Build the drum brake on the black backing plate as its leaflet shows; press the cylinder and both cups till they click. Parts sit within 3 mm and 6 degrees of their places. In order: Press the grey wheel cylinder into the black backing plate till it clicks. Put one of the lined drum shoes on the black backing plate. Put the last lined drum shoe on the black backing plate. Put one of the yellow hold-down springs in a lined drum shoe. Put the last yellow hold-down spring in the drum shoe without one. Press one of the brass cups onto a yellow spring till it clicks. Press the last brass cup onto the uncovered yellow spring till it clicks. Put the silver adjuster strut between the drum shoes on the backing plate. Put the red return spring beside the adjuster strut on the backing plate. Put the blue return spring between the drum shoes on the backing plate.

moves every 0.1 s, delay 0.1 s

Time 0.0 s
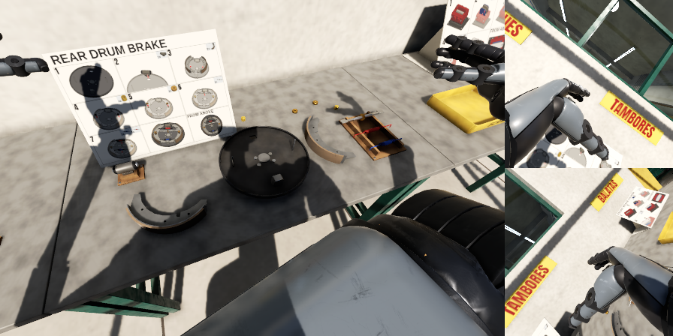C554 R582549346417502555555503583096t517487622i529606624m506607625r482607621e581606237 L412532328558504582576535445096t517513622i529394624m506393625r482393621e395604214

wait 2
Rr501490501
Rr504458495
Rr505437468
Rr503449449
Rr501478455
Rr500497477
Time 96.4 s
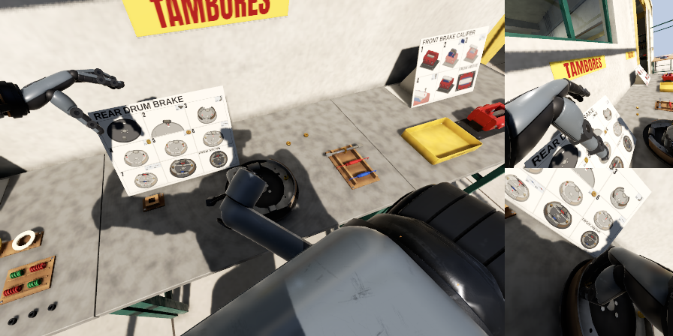C554 R483653336501600499477501597015t517531623i525563624m506563625r487540566e560621261 L412579352559578522473544414096t517513622i529394623m506393625r482393621e379571235

R500479500t500499500
R500476500
R500479500
R500482500
R500486500
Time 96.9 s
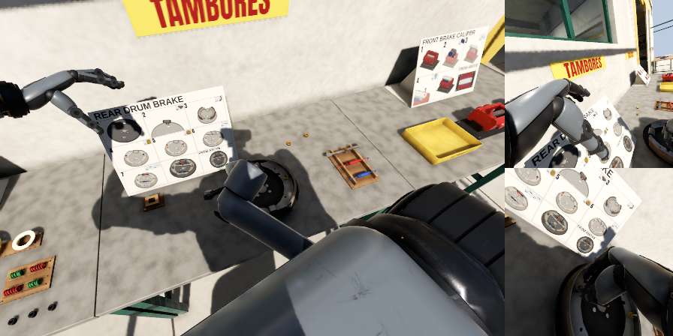C554 R483644336501600499477501597016t517531624i525563624m506563625r487540566e558622263 L412579352559578522473544414096t517513622i529394623m506393625r482393621e379571235

R500492500
hold
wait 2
Rt500499501i500502501
Rt500490502i501512503m500493494
Rt500475502i503527503m500482477
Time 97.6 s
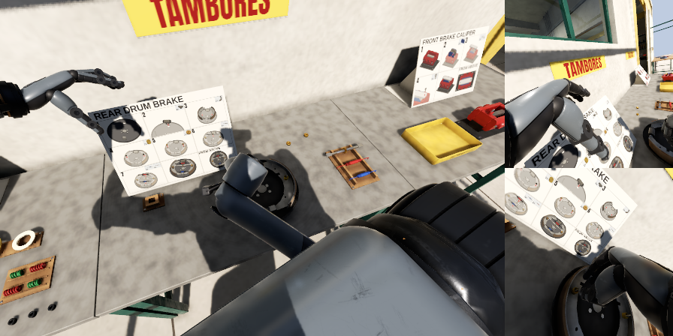C554 R482640336501600499477501597016t517530624i525564625m506563625r487540566e557622264 L412579352559578522473544414096t517513622i529394623m506393625r482393621e379571235

Rt500467500i503532500m500481461
Rt500468497i503528496m500492463
Rt500479496m500498478
Rm500499492
Rm500500495
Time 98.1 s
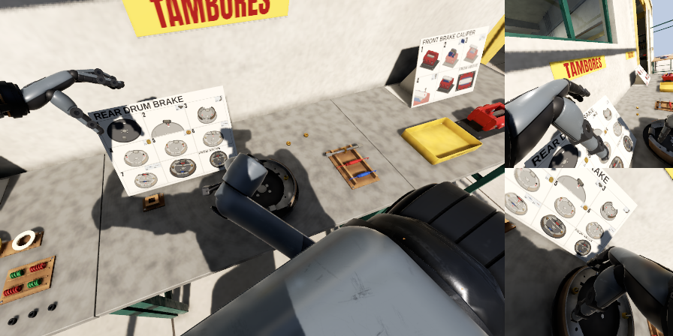C554 R482640336501600499477501597065t517491623i529603625m506544580r487540566e557622264 L412579352559578522473544414096t517513622i529394623m506393625r482393621e379571235

hold
hold
Rm500500499
hold
R503499502501500501500t500509502i500497501e506499501
R514499511504501505500t500515502i499491501e517496495
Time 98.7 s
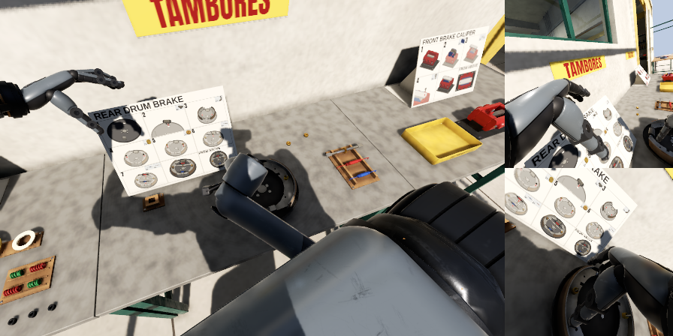C554 R483640336501600499477501597071t517487622i529605624m506544575r487540566e557622264 L412579352559578522473544414096t517513622i529394623m506393625r482393621e379571235

R525499521507502509500t500516498i499489501e526493487
R533498527510504512500t500512494i499488498e531489481
R536498529511504514500t500510488i499489493e530487478
R537498530511504514500t500511486i499488487
R537498531512505514500t500511490i499489486
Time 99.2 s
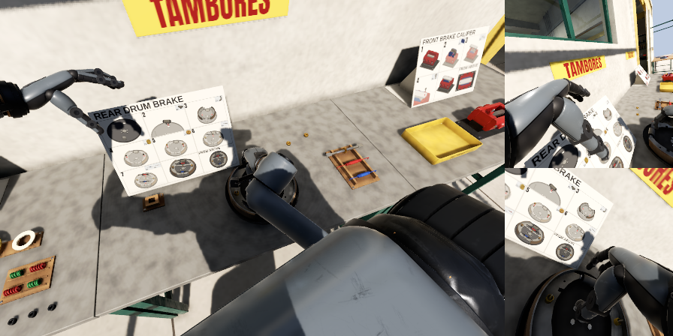C554 R495639347484598512482485597041t517508617i527587623m506544575r487540566e569618257 L412578352559578522473544414096t517513622i529394623m506393625r482393621e379571235

R537499531512505514500t500510495i499490491
R537500531511504514500t500503499i499491497
R538502532510505514500t501504500i500497500
R539505534509506512500t501500500i500499500
R539509534506507509500t501504499i500497498m500500499r500500499
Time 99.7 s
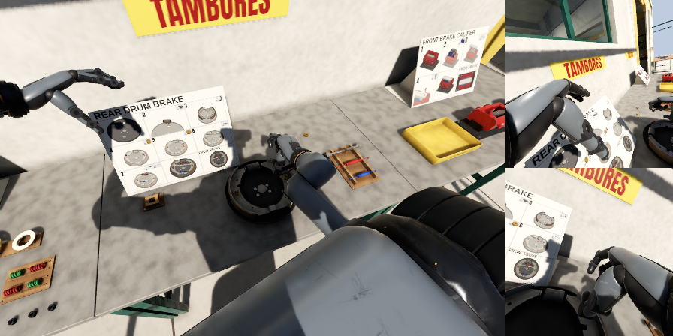C554 R514639365462587533497464593021t517520608i526572609m506544575r487540566e576613249 L412578352559578522473544414096t517513622i529394623m506393625r482393621e379571235

R537513534502508506500t500499500i500498500m500500499r500500501
R536517534498508503500t500500499i500497499r500500501e503502522
R535519534496508502500t500505499i500494498m500500498r500500498e505500526
R535520534494508501500t500501500i500499500m500500501r500501500
R535521533494509500500i500502501r500500501
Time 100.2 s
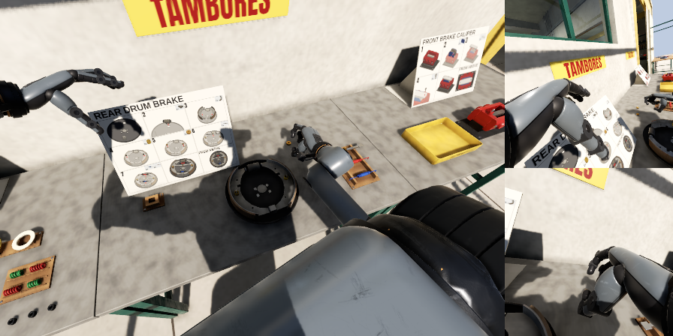C554 R534646384458582540514462592017t518523607i526568608m506544574r487540566e578614258 L412579352559578522473544414096t517513622i529394623m506393625r482393621e379571235

R534521532494509499500t499498501r500500501
R533520531494508499500
R529517528495507500500
R525515524496506500500
R520512519497505500500
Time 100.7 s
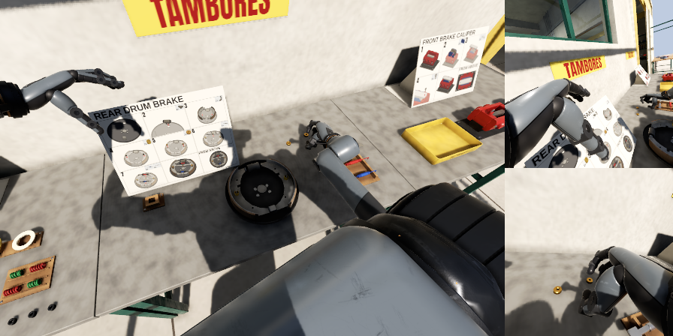C554 R552657401463586536527473592018t517523608i526570609m506544575r487540567e578613274 L412579352559578522473544414096t517513622i529394623m506393625r482393621e379571235

R515509514497504500500
R509505508
hold
hold
hold
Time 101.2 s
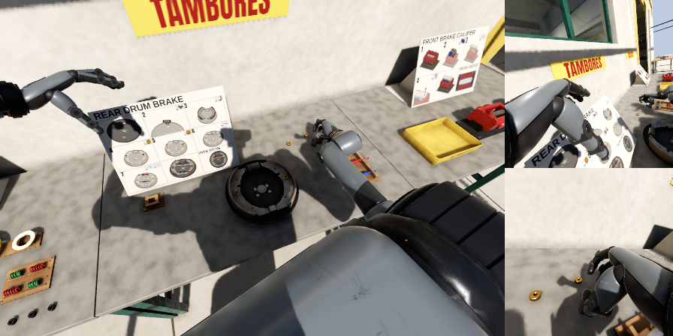C554 R559662408465587534532477592018t517523608i526570609m506544575r487540567e577612281 L412579352559578522473544414096t517513622i529394623m506393625r482393621e379571235

R500500500
hold
hold
R499500502499501500500
R497503511494501501500
R494507520489500502500
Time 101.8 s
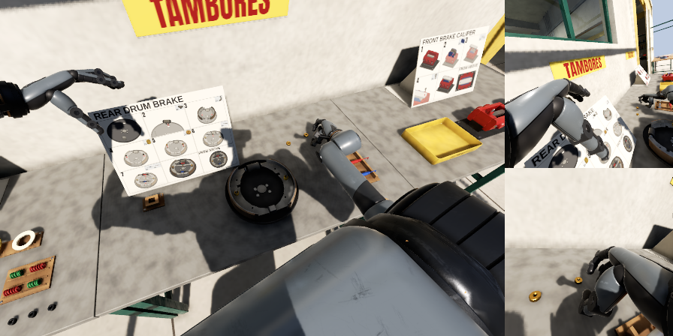C554 R558662409465588533533478592018t517523608i526570609m506544575r487540566e577612282 L412579352559578522473544414096t517513622i529394623m506393625r482393621e379571235

R494509525486500503500
R494510525486501503500
R496512518490501502500
R498515510494500500500
R499514503
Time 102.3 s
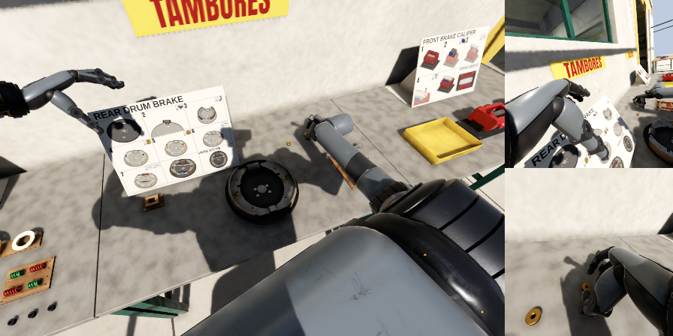C554 R556669419461591514534500594018t517523608i526570609m506544575r487540566e574605300 L412579352559578522473544414096t517513622i529394623m506393625r482393621e379571234

R499511500
R500507499
R501503500
hold
hold
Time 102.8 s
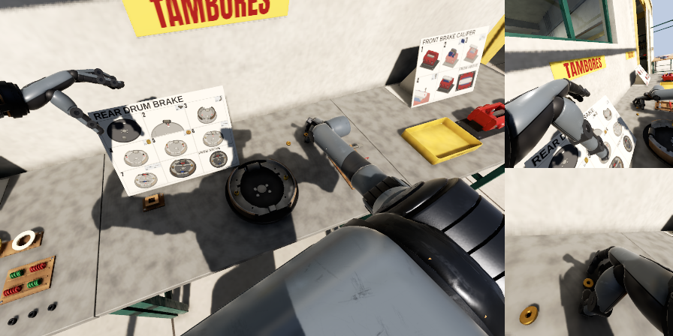C554 R556673419462592513534500594018t517523608i526570609m506544575r487540566e571605303 L412579352559578522473544414096t517513622i529394623m506393625r482393621e379571235

Rt500503500i500497500
Rt500505500i499495500
hold
Ri499495500
Rt500502500i499495500
Ri499495500
Rt500502500i499495500
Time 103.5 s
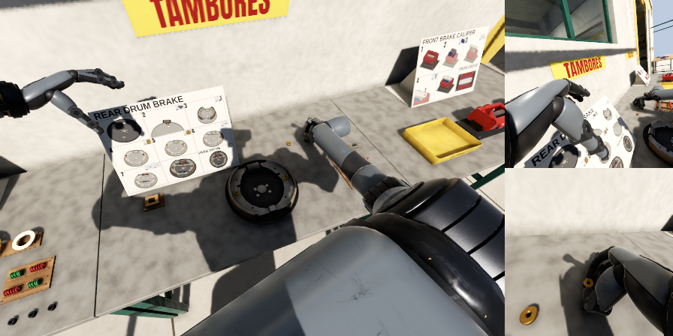C554 R556673419462592513534500594009t517528608i525563609m506544575r487540566e571605303 L412579352559578522473544414096t517513622i529394623m506393625r482393621e379571235

Rt500503500i499495500
Rt500499500i500499500
Rt501502498i500498498m500500498r500500499
R500501500t501503498i500497498m500500497r500500497
R500501500t501505498i500496498m500500497
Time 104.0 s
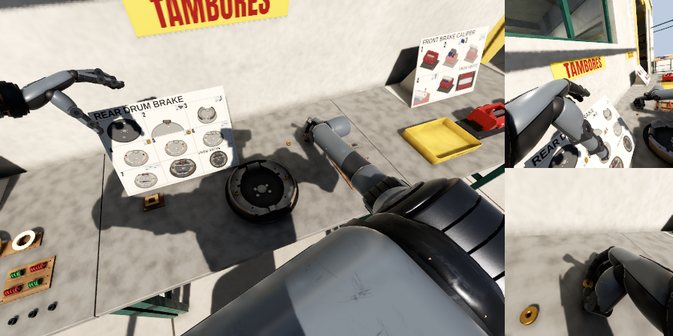C554 R556672419462592513534500594007t517528608i525559609m506544575r487540566e571605303 L412579352559578522473544414096t517513622i529394623m506393625r482393621e379571235

R500501500t500504499m500500497r500500497
Rt500503499m500500497r500500497
Rm500500497r500500497
Rm500500497
R500502500m500500497r500501498
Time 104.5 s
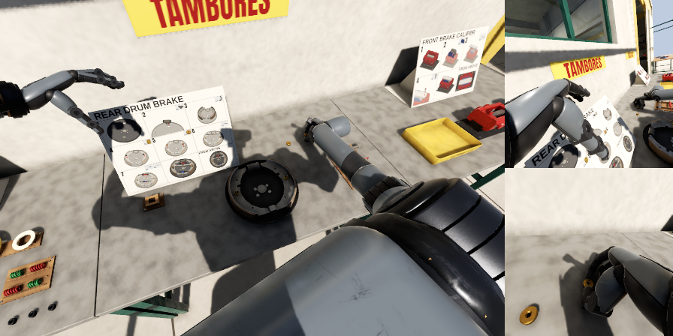C554 R556673420462592513534500594006t517529608i525559609m506544569r487540561e571605304 L412579352559578522473544414096t517513622i529394623m506393625r482393621e379571235

Rm500500497
Rr500501498
hold
Rr500501499
R500500500
R500493500
R499483499
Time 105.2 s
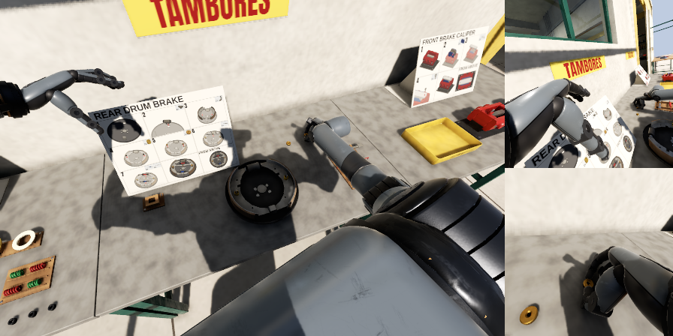C554 R556672419462592513534500594006t517529608i525559609m506544566r487542558e571605303 L412579352559578522473544414096t517513622i529394623m506393625r482393621e379571235

R497469494
R495459487
R492455480500499501500
R488456474500497501500
R485466468500491500500
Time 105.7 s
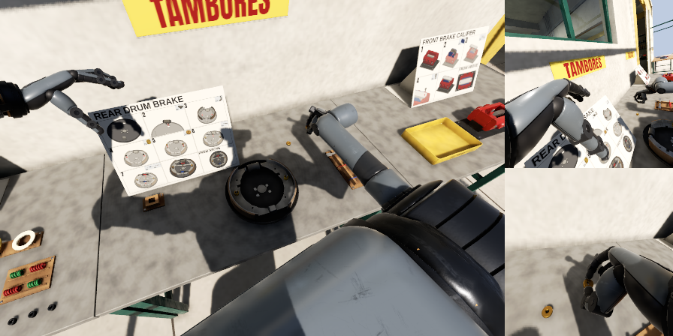C554 R553654413462591514533500594006t517529608i525559609m506544566r487542558e579604296 L412579352559578522473544414096t517513622i529394623m506393625r482393621e379571235

R482478462499486500500
R481489460499483501500
R481495461499481501500
R481499461499480500500e523484482
R482499461500481500500e521482484
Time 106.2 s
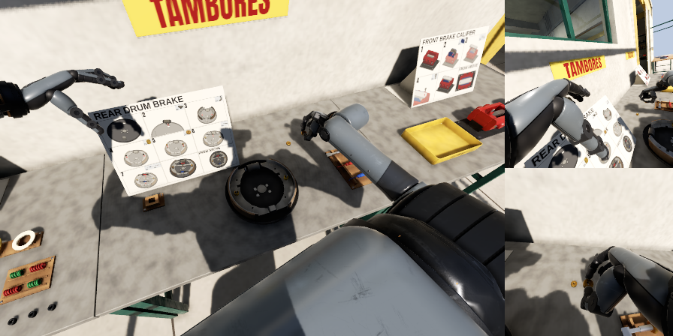C554 R543645393459591502507501600006t517529608i525559609m506544566r487542558e591600283 L412579352559578522473544414096t517513622i529394623m506393625r482393621e379571235

R481499461500481501500e518483485
R481499461499480501500e516483488
R481499462499480501500
R481499462499481501500
R482499462499482500500
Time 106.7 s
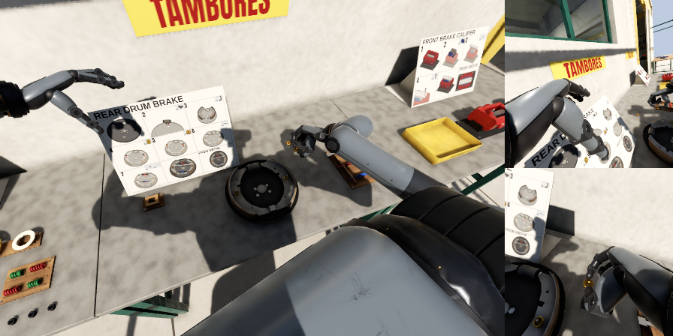C554 R534644371461591488472501596006t517529608i525559609m506544566r487542558e601592275 L412579352559578522473544414096t517513622i529394623m506393625r482393621e379571235

R482499462500482500500
R483500466500483501500
R486502471499486501500
R491509482499491500500
R495516491499495500500
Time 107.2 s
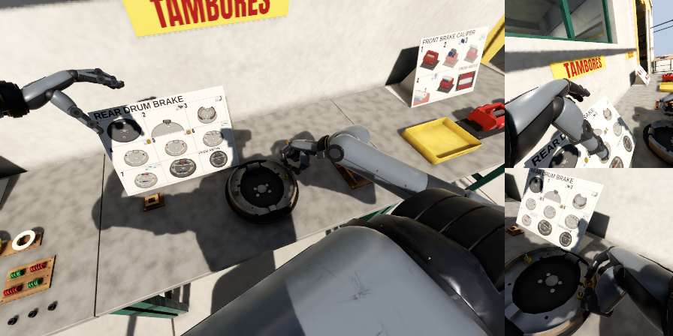C554 R525645353465591477446501584006t517529608i525559609m506544566r487542558e605585272 L412578352559578522473544414096t517513622i529394623m506393625r482393621e379571235

R498513497
R500506500
hold
hold
hold
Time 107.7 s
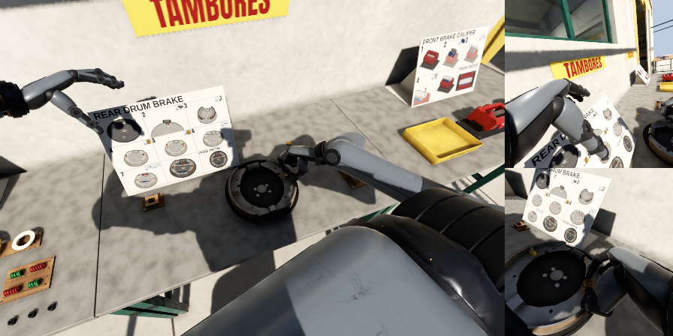C554 R525649352466591475444502583006t517529608i525559609m506544566r487542558e604586272 L412579352559578522473544414096t517513622i529394623m506393625r482393621e379571235

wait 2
R500501499
R501502499
R501503499501500500500
R501504500
R500505500
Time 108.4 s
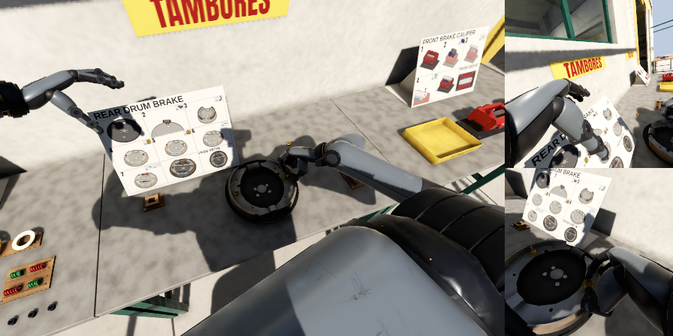C554 R525650352466591476444501583006t517529608i525559609m506544566r487542558e604586272 L412578352559578522473544414096t517513622i529394623m506393625r482393621e379571235

R499506500
R500505500
hold
Rt501503499i499495497
hold
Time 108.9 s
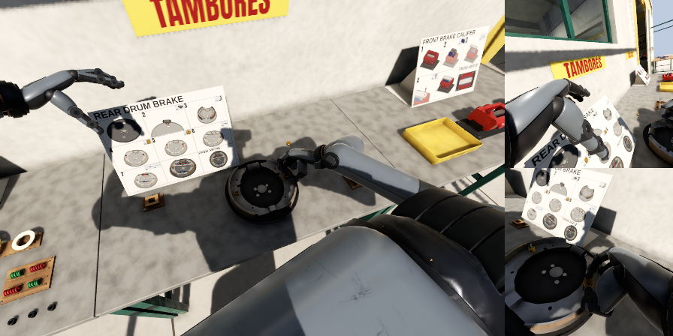C554 R525652352466591476444501583006t517529607i525559609m506544566r487542558e604587272 L412579352559578522473544414096t517513622i529394623m506393625r482393621e379571235

hold
R500501499
R500503500
R500505500
R500506500
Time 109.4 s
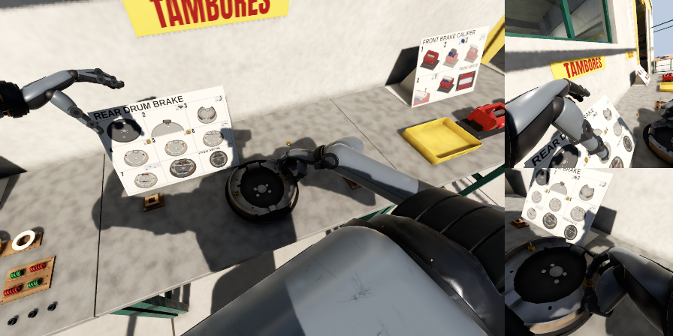C554 R525653352466591476444501583006t517529608i525559609m506544566r487542558e604588272 L412579352559578522473544414096t517513622i529394623m506393625r482393621e379571235

R500506500
R500507500
R500508500
hold
R500501501500500500500
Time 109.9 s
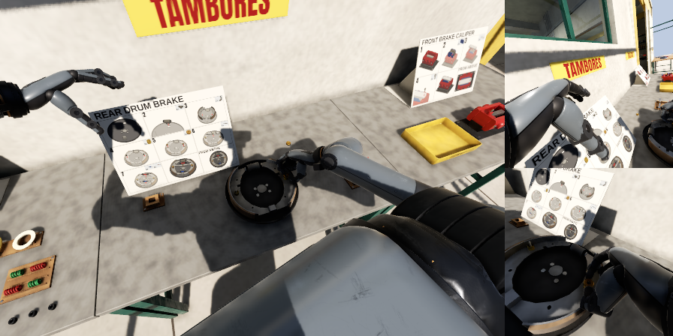C554 R525654353466591476443500582006t517529607i525559608m506544566r487542558e603588273 L412578352559578522473544414096t517513622i529394623m506393625r482393621e379571236

hold
hold
hold
hold
hold
R500500499499501500500
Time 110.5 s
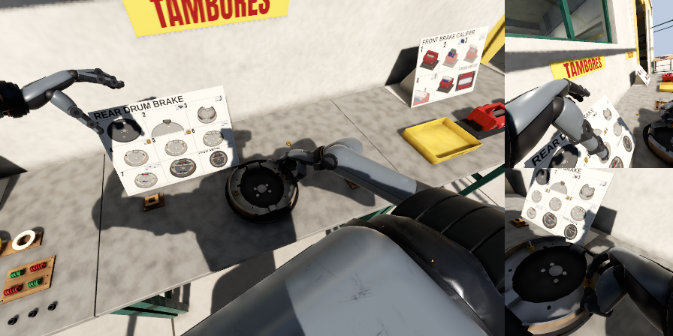C554 R525654352466591476443500582006t517529608i525559609m506544566r487542558e603588272 L412578352559578522473544414096t517513622i529394623m506393625r482393621e379571235

R500498499
Rt500502500
hold
Ri500496498
Rm500500501r500499501
Ri500497498
